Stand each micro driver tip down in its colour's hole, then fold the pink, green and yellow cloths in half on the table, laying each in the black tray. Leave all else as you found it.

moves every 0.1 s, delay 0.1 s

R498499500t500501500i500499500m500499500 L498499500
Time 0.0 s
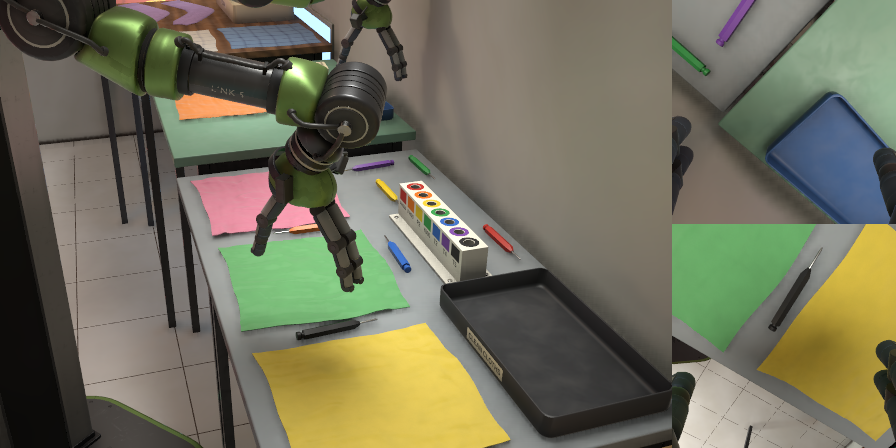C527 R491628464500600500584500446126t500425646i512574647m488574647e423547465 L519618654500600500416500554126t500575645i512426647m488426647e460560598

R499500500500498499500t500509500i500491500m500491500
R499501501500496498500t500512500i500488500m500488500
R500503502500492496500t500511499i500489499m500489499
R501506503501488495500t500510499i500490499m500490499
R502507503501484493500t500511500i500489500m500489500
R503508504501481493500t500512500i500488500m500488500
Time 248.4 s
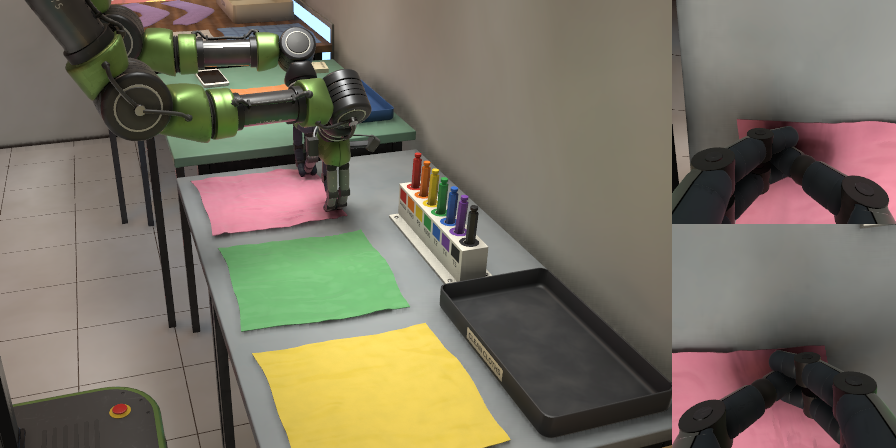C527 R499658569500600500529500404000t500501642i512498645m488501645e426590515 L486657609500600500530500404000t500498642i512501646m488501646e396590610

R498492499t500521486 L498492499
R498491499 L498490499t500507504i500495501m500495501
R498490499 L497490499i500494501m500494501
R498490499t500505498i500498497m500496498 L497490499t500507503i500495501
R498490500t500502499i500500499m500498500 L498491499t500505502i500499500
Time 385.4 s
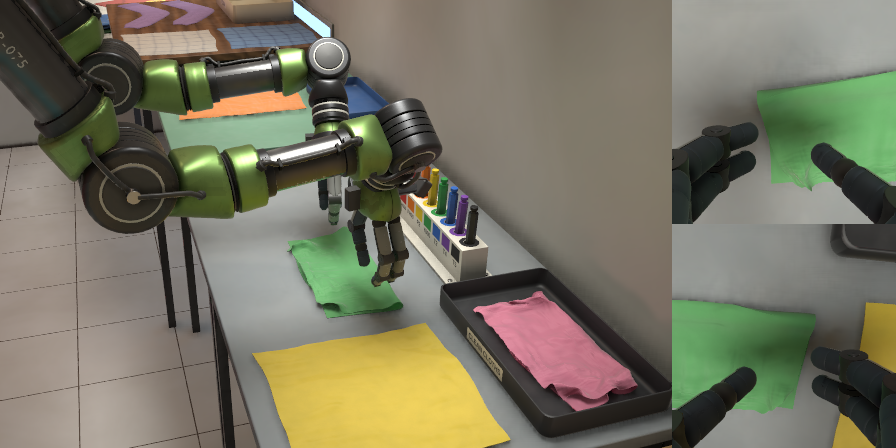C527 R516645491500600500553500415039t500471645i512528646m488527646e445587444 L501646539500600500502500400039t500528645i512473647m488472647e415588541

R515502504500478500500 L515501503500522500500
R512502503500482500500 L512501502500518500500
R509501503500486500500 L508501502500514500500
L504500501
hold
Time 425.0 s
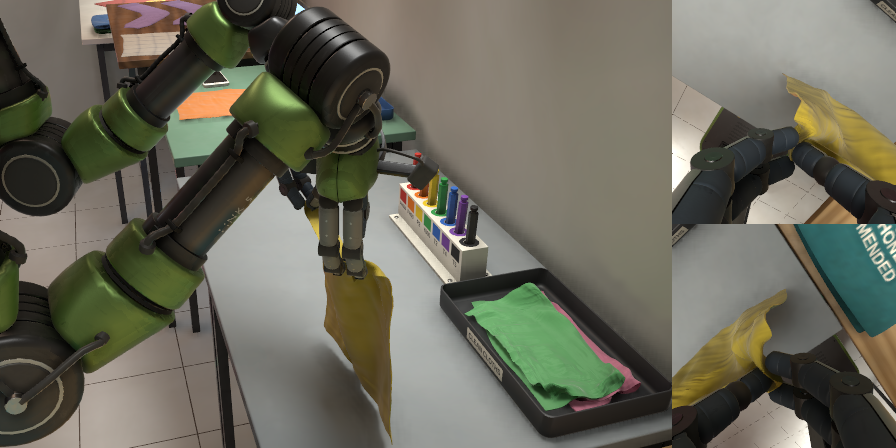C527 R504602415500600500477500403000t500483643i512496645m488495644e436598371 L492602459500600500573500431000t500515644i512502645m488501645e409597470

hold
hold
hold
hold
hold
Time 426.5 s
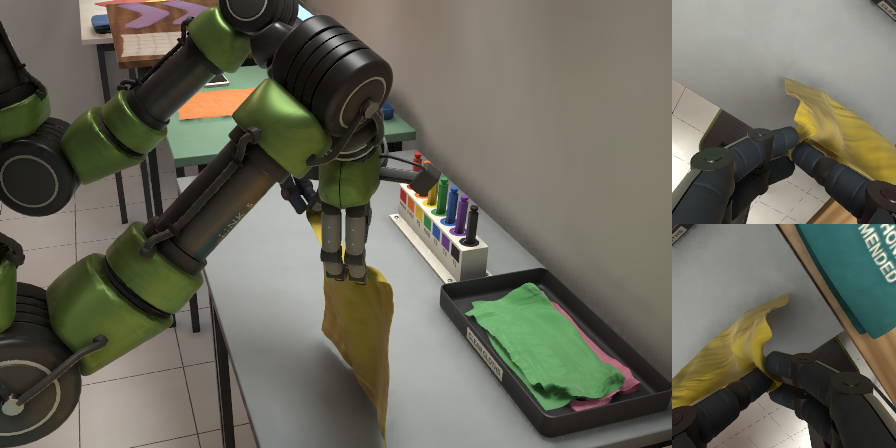C527 R505605416500600500477500403000t500483643i512496645m488495644e436598371 L493605460500600500572501431000t500515644i512502645m488501645e408597470

R513518504 L513518504
R515518504 L515518505
R517518505 L516518505
R517517505 L517517506
R518517505 L518516506
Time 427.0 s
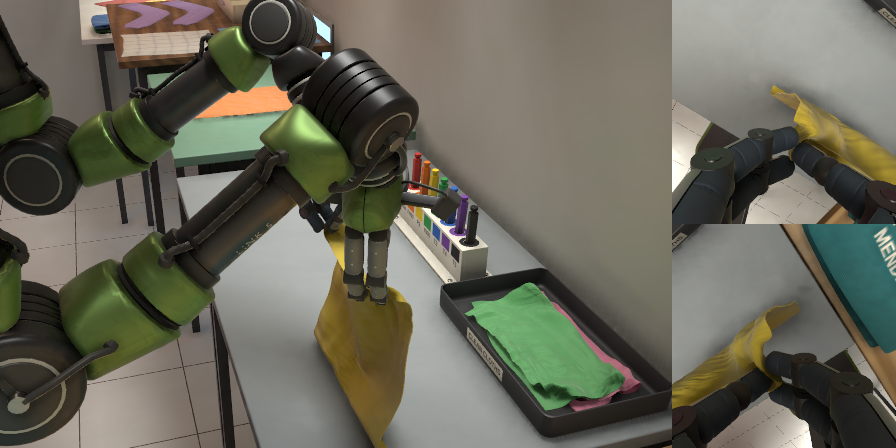C527 R512612418500600500477499403000t500483643i512496645m488495644e438597372 L499612461499600500573501431000t500515644i512502645m488501645e410597470

R518516505 L518516506
R518516505 L518516506
R518515505 L518516506
R518515505 L519515506
R519515506 L519515506
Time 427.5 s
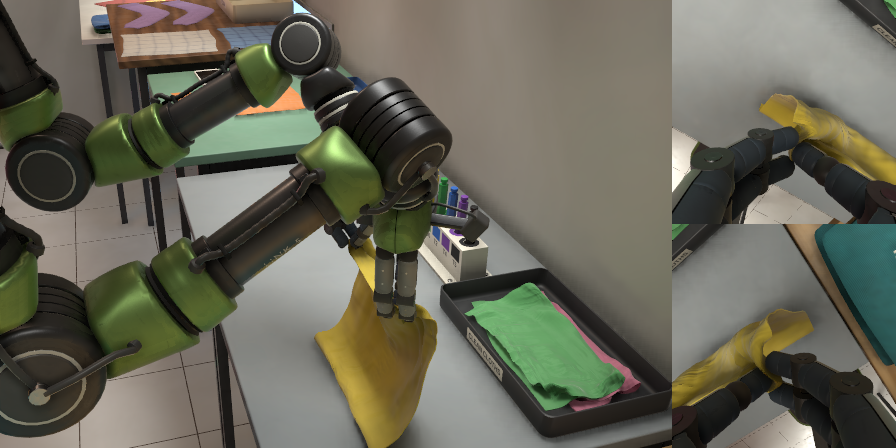C527 R519619420499600500477499403000t500483643i512496645m488495644e441596373 L507619464499600500572501431000t500515644i512502645m488501645e414596471

R519515506 L519514506
R519515506 L519514506500499499500
R519515505 L519514506
R520514506 L519515506
R519514505 L519514506
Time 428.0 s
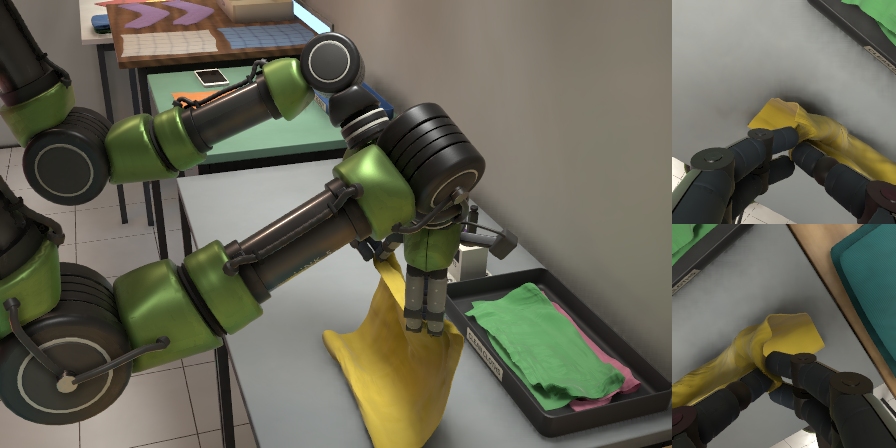C527 R527625422499600500477499403000t500483643i512496645m488495644e447595375 L515625466500600500573500432000t500515644i512502645m488501645e419594472

R519514506 L519514506
R519514506 L519514506
R520514506 L520514506
R520514505 L519514506
R518514505 L518513506
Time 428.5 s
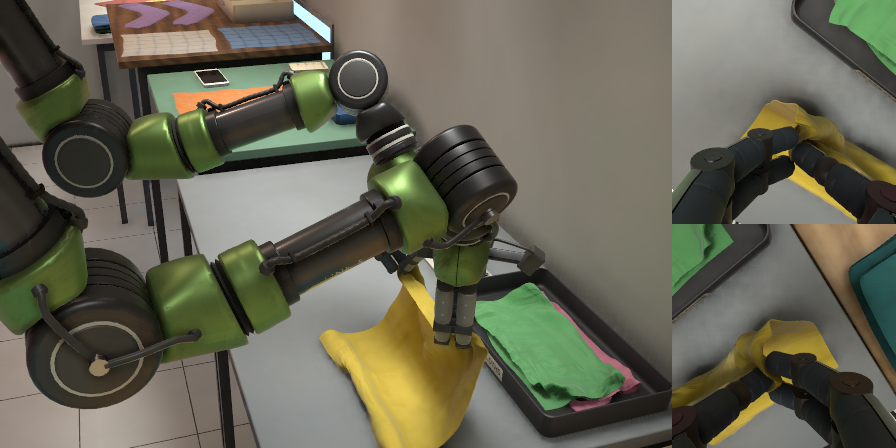C527 R536631425499600500477499403000t500483643i512496645m488495644e453592377 L523631469500600500573500432000t500515644i512502645m488501645e425591473

R516512504 L516512506
R513510504 L513509505
R510507503 L509507504
L506504502
hold
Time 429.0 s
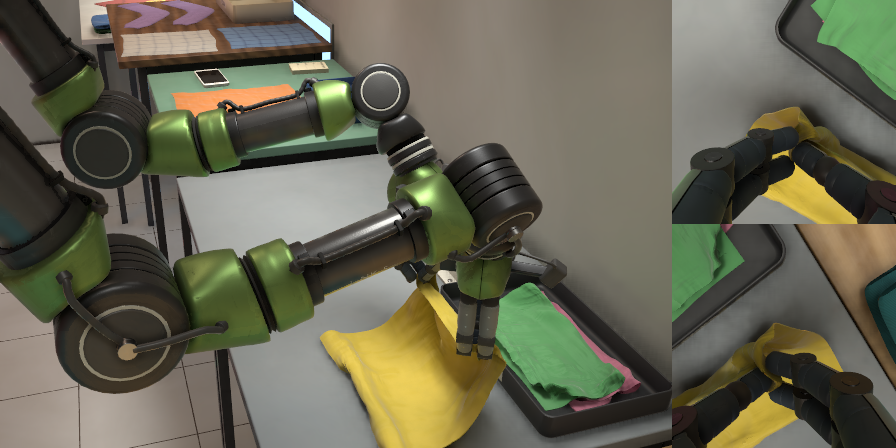C527 R541635426500600500477500403000t500483644i512496645m488495644e457590378 L528635471500600500573500432000t500515644i512502645m488501645e430589474

hold
hold
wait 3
R502499500 L501499501
R504499501 L503499501
R507499502 L506499502
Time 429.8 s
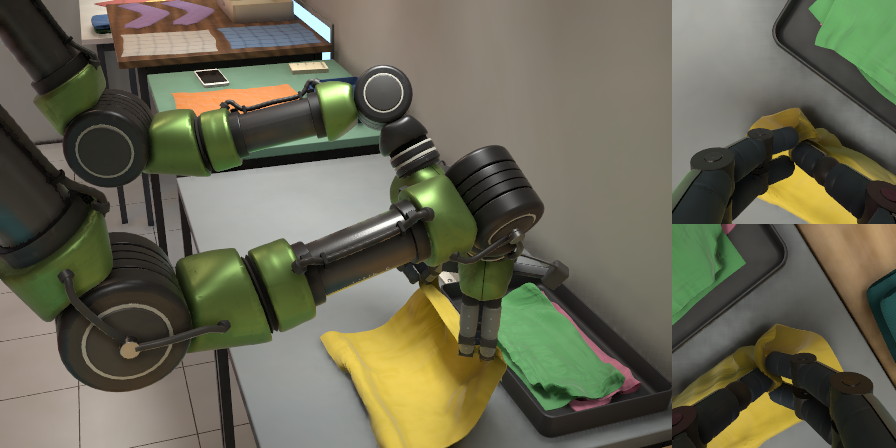C527 R542635426500600500477500403000t500483644i512496645m488495644e457590379 L529635471500600500573500432000t500515644i512502645m488501645e430589474

R509499502 L509499503
R511498502 L511499503500501500500
R512498502 L511498503
R510498502 L509499503
R508498502501501499500 L507499502
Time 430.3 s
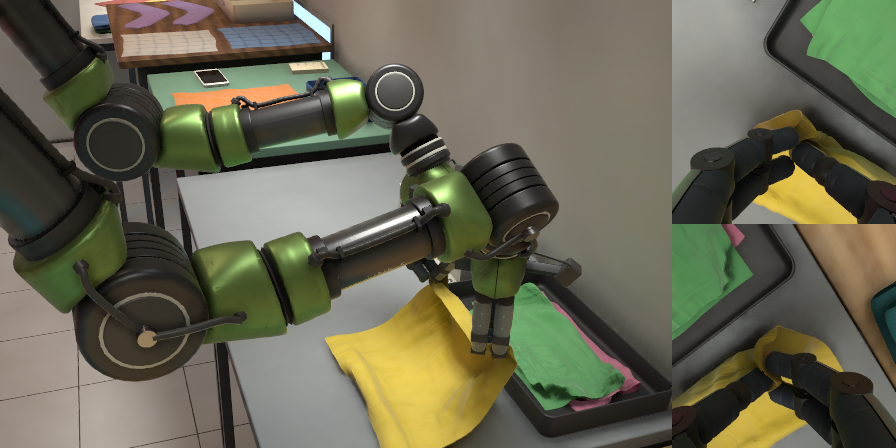C527 R546635427500600500477500403000t500483644i512496645m488495644e461587380 L533635472500600500573500431000t500515644i512502645m488501645e435586475

L504499502
hold
R500499500500500500500
L499499500
hold
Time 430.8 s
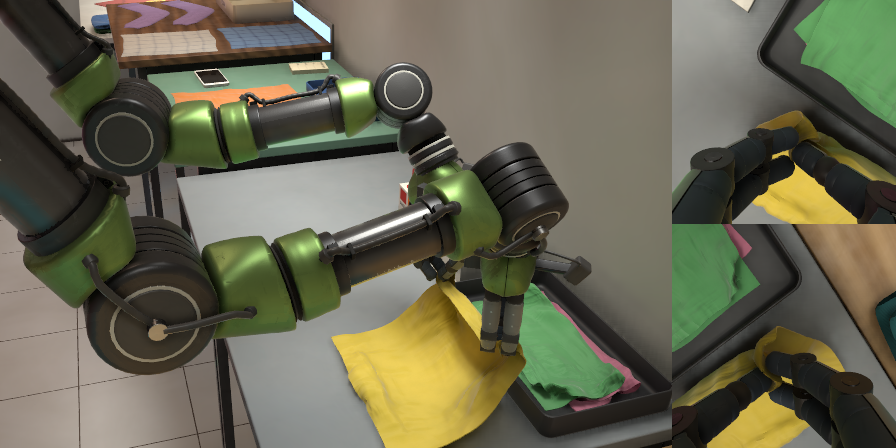C527 R548635428500600500477501403000t500483644i512496645m488495644e462587380 L535635472500600500572500431000t500515644i512502645m488501645e436586475

hold
R496500498 L496499499
R493500497 L493500497
R488501495 L488501496
R485501494 L485502494
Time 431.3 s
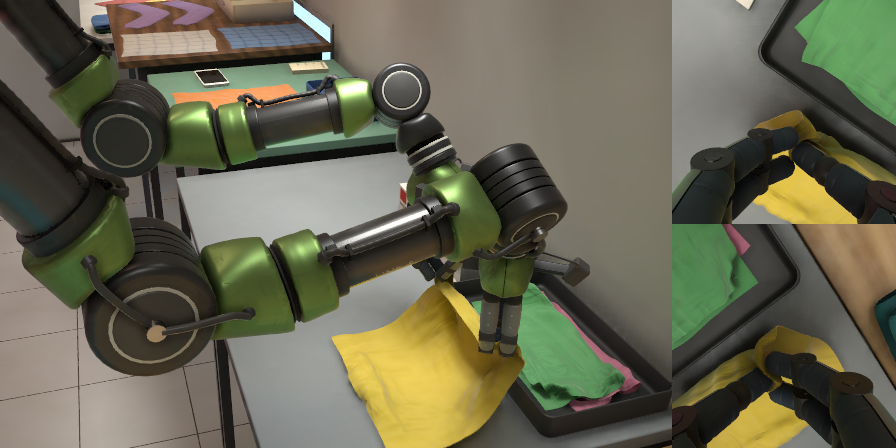C527 R546635427500600500477500403000t500483644i512496645m488495644e461588380 L533635472500600500572500431000t500515644i512502645m488501645e434587475

R482504492 L482503494
R480505492 L480505493
R480507492 L479507493
R479508492 L479508493
R479510492 L479510494
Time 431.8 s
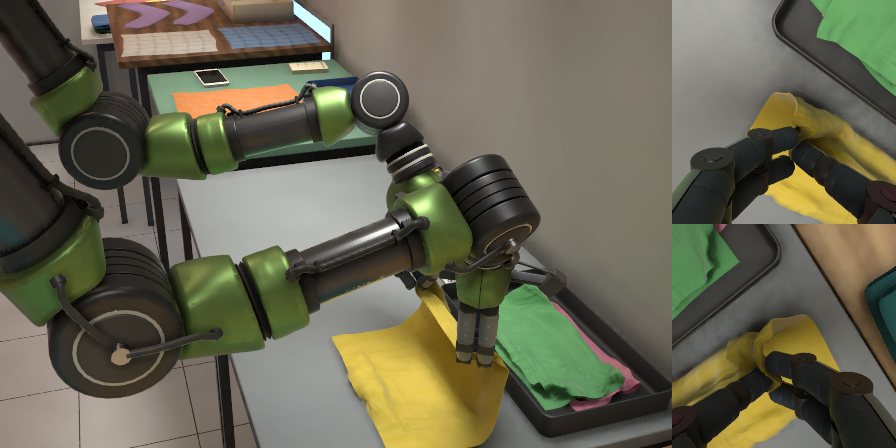C527 R539638424500600500477500403000t500483644i512496645m488495644e454592377 L526638469500600500572500431000t500515644i512502645m488501645e427590473

R480510492 L480511494
R480511493 L480511494
R480511493 L480512494
R480512494 L481512494
R480513493 L481513494
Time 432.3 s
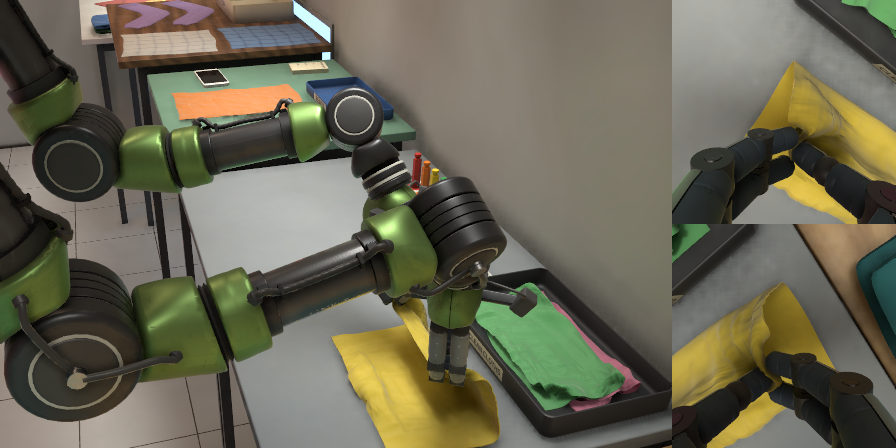C527 R531642422500600500477500403000t500483644i512496645m488495644e446595374 L518642466500600500572500431000t500515644i512502645m488501645e419594472

R481513494499500500500 L481513495
R481514494 L481513495
R482514494 L481513495
R482514494 L482513495
R482514494 L482514495
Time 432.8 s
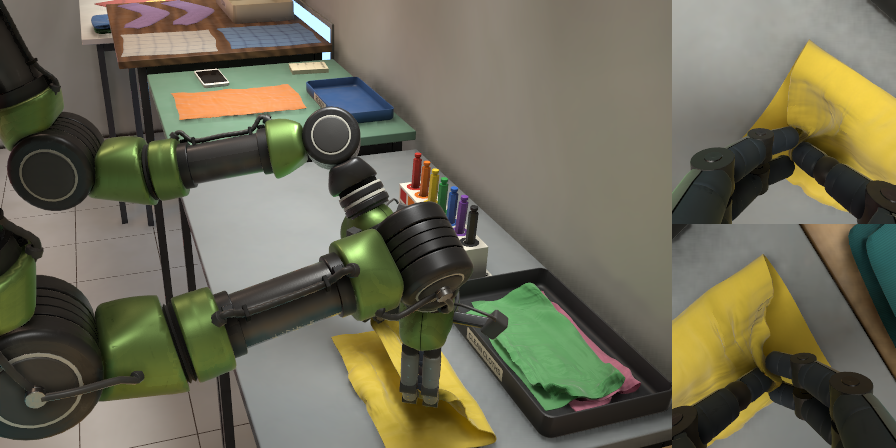C527 R524648419500600500477500403000t500483644i512496645m488495644e439597372 L511648464500600500572500431000t500515644i512502645m488501645e412596471

R482514494 L482514495
R483513494 L483514495
R484512495 L485512496
R487510496 L487510497
R489508497 L490508498
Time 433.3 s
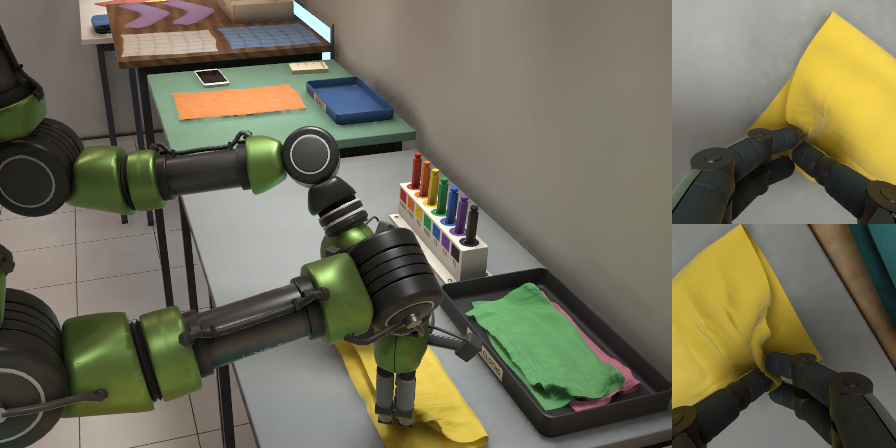C527 R518653417500600500477500403000t500483644i512496645m488495644e433598369 L505653462500600500572500431000t500515644i512502645m488501645e406598470

hold
hold
hold
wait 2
R499499498 L498499500
R499498497t500503499i500503500m500504501 L497498501t500496498i500498499m500497500
